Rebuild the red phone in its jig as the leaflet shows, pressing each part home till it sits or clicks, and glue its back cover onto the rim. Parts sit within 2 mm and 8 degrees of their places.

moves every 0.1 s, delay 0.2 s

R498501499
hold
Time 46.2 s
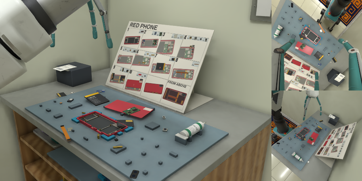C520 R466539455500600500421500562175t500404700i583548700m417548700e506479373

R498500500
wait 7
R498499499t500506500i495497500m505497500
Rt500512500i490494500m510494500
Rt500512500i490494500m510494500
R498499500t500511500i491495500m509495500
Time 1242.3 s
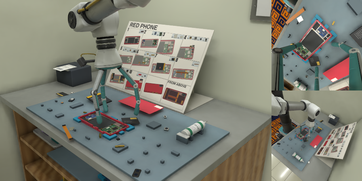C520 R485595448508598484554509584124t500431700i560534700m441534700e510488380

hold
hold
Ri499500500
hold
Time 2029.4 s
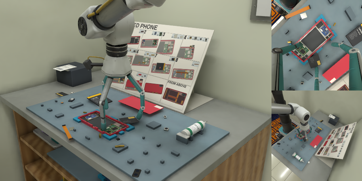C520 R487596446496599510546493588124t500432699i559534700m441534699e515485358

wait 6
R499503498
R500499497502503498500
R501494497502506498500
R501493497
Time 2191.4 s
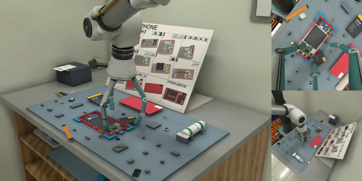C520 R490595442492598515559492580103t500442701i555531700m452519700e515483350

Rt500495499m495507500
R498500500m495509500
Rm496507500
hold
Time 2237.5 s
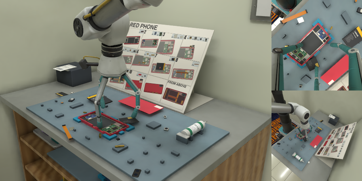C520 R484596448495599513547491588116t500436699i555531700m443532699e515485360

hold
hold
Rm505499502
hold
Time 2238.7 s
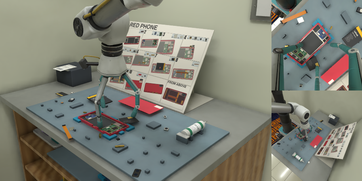C520 R484595448496599513548490587115t500436700i555531700m446534700e515484360

Rt500499500m498499500
Rt500499499m496501499
Rm496502499
hold
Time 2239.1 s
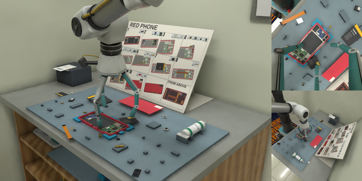C520 R484594448497599515551489585112t500437700i555531700m448530700e515485358

R499503499
R499508499500500501500m499500500
R499511500499498502500
R497509501499495502500
R496507501499494502500
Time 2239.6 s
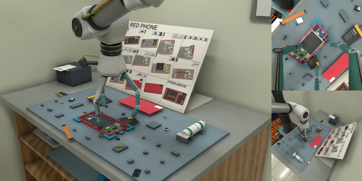C520 R484595448497599515551489585115t500436699i555531700m445532699e515485358

R497507501
Rt500500501m503502501
Rm504503501
Rm505503502
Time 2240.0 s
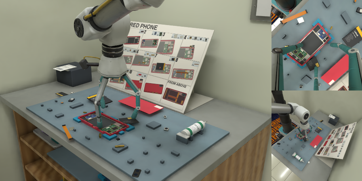C520 R484596448494599513547491588116t500436699i555531700m441530699e515485359

hold
Rm505502502
Rm505502501
hold
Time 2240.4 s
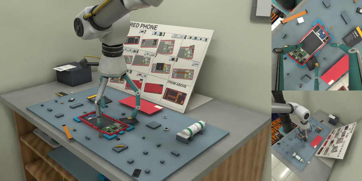C520 R484595448495599513547491588116t500435700i555531700m443532699e515485360

Rm505501501
Rt500502500
hold
hold
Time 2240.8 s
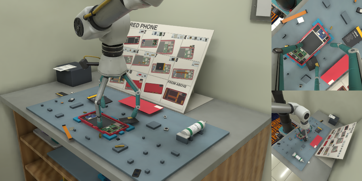C520 R484595448495599513547491588116t500435700i555531700m444533699e515485360

Rm504499502
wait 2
Rt500503501m504498501
hold
R498505498501501501500
R499499497502504499500m504498501
R499496496502505499500
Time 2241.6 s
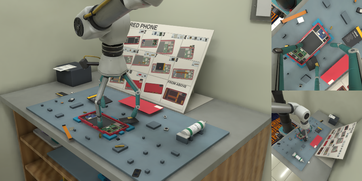C520 R484595448495599513547491588116t500435700i555531700m445533699e515485360

Rm502496501
R498497498t500499500m500497500
Rm497500499
Rt500498499m497501499
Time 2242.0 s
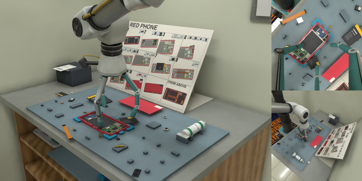C520 R485594448497599515551489585111t500438700i555531700m448531701e515485358

hold
hold
R499505500m499501500
R499509500499500501500
R497511501499497502500
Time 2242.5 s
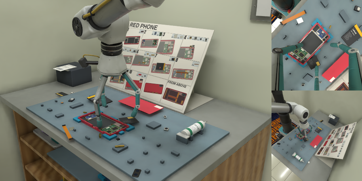C520 R484594448496599515551489585114t500436699i555531700m445532700e515485357

R496508501499495502500
R496507501499495501500
Rt500500501
R497506500500498501500m503502501
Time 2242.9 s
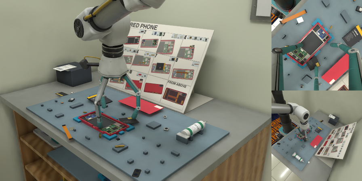C520 R484596448495599514549490587116t500436699i555531700m442531699e515485359

Rm504502501
hold
Rm505501501
hold
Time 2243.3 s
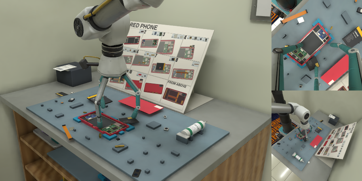C520 R484596448495599513547491588116t500436700i555531700m442532699e515485360

Rt500501500m505501501
hold
Rm505500502
Rm505500502
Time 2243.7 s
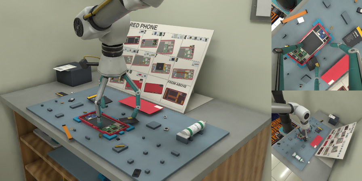C520 R484596448495599513547491588116t500436699i555531700m443533699e515485360

Rm506500502
Rm506499502
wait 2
Rm507499501
R498508499
R498507499
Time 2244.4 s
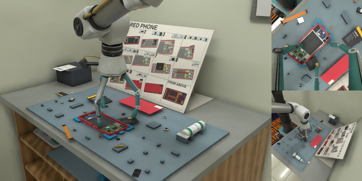C520 R484595448495599513547491588116t500436699i555531700m444533700e515485360

R498502498502502500500m507499501
R499497497503505499500
R499496497m506498501
R498496498
Rm498499500
Rt500499500m495500499
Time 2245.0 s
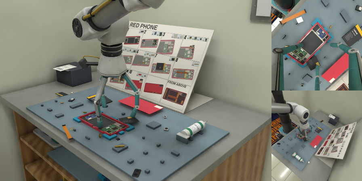C520 R485595448497599515551489586112t500436700i555531700m450532700e515485358

Rm495501499
hold
R499503499
R499508500499500501500
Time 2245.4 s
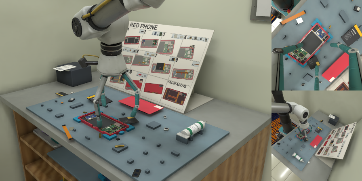C520 R484594448497599515551488585114t500436700i555531700m446531700e515485357

R499510500498499502500
R497509501498496502500e500499511
R496507501499494501500e500498510
hold
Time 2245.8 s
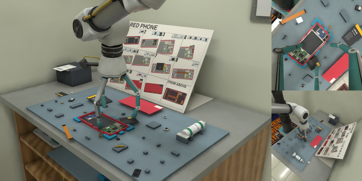C520 R485595448496599515551490585115t500435699i555531700m445532699e515486358

hold
Rm504502501
Rm504502501
Rt500501500m505502501
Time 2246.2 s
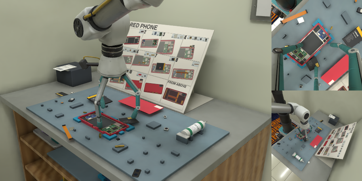C520 R484596448495599513547491588116t500436699i555531700m442531699e515485360

hold
hold
Rm505501502
hold
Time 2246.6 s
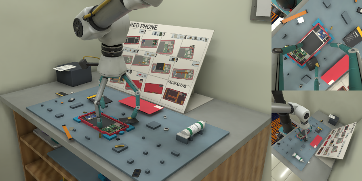C520 R484596448495599513547491588116t500436699i555531700m443532699e515485360

Rt500501501
hold
Rm505500501
hold
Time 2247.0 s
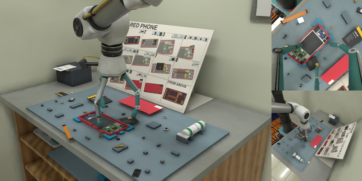C520 R484595448495599513547491588116t500436699i555531700m444533699e515485360

R498508499
Rm505499501
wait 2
R499505499501501501500
R499499497502504500500
R500496497502505499500t500502500
Rm504498501
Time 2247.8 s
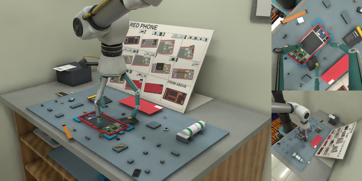C520 R484595448496599513548491587116t500435700i555531700m445533699e515485360

Rt500500499m501498501
R498498499t500499500m497499500
Rm496500499
hold
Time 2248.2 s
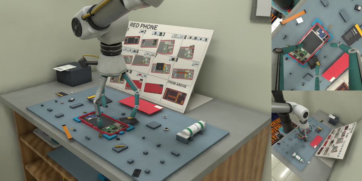C520 R485594448497599515551489585112t500437699i555531700m449532701e515485358

R498501500
R499505500500500501500
R499510500500499502500
R498510501499497502500
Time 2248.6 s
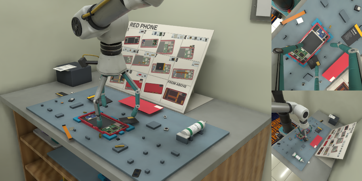C520 R484594448497599515551489585114t500436700i555531700m445532700e515485358

R496508502499494502500
Rm500501500
hold
hold
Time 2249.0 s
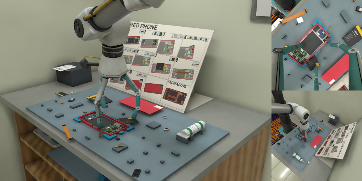C520 R484596448495599514549491587116t500436700i555531700m442530699e515485359

Rm504502502
Rm504502502
Rm504502502
Rm504502501
R498507499m504502501
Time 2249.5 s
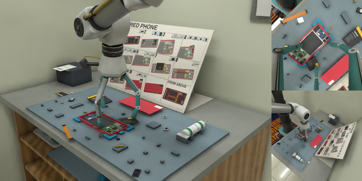C520 R484596448495599513547491588116t500436699i555531700m443532699e515485360

Rm504501501
Rm504501501
hold
Rm504500501
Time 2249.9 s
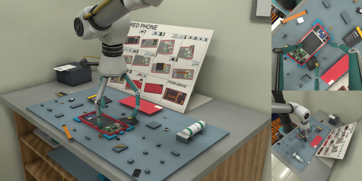C520 R484595448495599513547491588116t500435699i555531700m444533699e515485360

hold
hold
Rt500502500m504499502
hold
hold
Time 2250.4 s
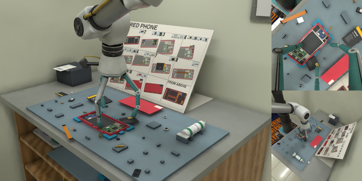C520 R484595448495599513547491588116t500435699i555531700m445533699e515485360

R498507498t500502501m504498501
R499502497502502500500
R499497496502505499500
R499496497m503497501
R498496498t500501500
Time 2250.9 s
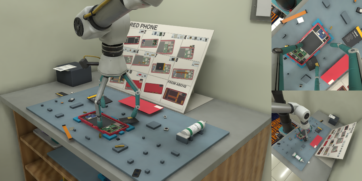C520 R484595448495599513548491587115t500435700i555531700m445534700e515485360

R498498499501501500500t500499500m499499500
Rm497501499
hold
hold
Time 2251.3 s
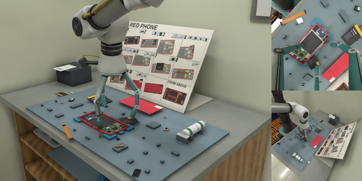C520 R484594448496599515551489585112t500437700i555531700m448531701e515485357

R499505499m499500500
R499510500499499501500
R498511501499497502500
R496508502499494502500
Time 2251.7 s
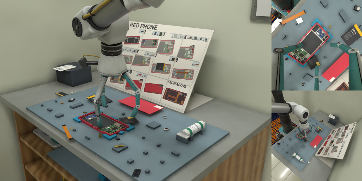C520 R485595448496599515551489585114t500436700i555531700m445532700e515485357

Rm500501500
hold
R497507500500498501500m503503501
Rm504503501
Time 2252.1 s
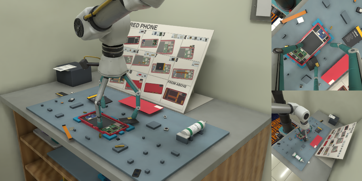C520 R484596448495599514548491587116t500436700i555531700m442530699e515485359

Rm505503501
hold
Rt500500499m505502502
Rm505501502
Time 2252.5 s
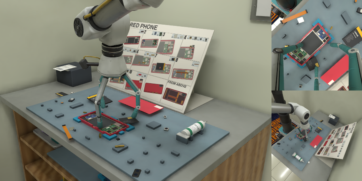C520 R484596448495599513547491588116t500436700i555531700m442532699e515485360

Rm505501502
Rt500500501
Rm505500501
Rt500501501
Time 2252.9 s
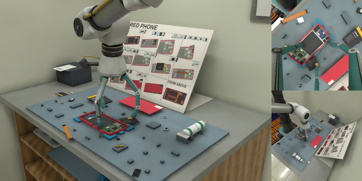C520 R484596448495599513547491588116t500436698i555531700m443533699e515485360

Rm505499501
Rt500501501
Rm506499501
hold
Rm506498502
R498507498501500501500
R499502497502502500500
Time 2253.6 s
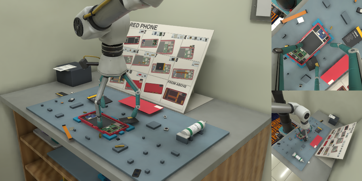C520 R484595448495599513547491588116t500435700i555531700m444533699e515485360

R499497496502505499500t500502500m506498501e501498495
R499496497m505497501
R498496498
R498497499501501500500t500499500m499498500
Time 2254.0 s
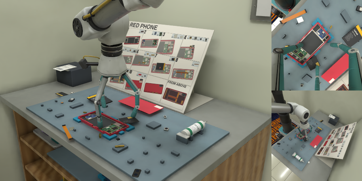C520 R484595448497599514550490586113t500437700i555531700m448533701e515485359

Rm496501499
R499500500m495501499
hold
R499503500
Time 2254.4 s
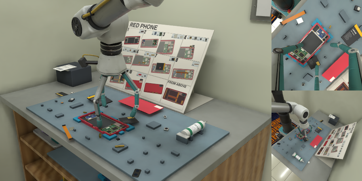C520 R484594448497599515551489585113t500436700i555531700m447531700e515484358

R499508500499500501500
R498511500499498502500
R497510501499495502500
R496508501499494502500m500501500
